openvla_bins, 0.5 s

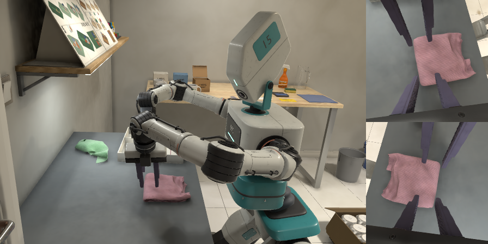R -124 175 1176, 3 100 4, -99 4 -12, 40. L -116 209 1075, 1 80 60, 100 -2 2, 40. Base. Camera 632, 5 -94 -33

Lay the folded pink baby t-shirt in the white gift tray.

118 156 134 130 133 119 79 117 155 140 127 130 118 80 128 128 128
